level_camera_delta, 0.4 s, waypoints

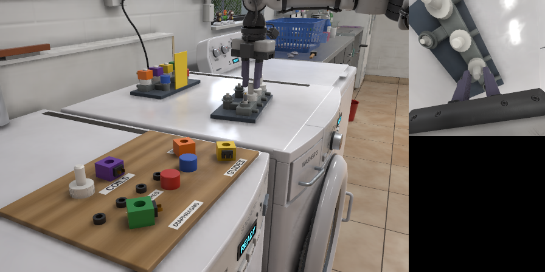R 132 233 1010, 0 100 0, 82 0 -58, 25. Base. Camera 317, 0 36 93, 100 0 0

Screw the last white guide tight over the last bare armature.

R483468477500485500500 B500500500
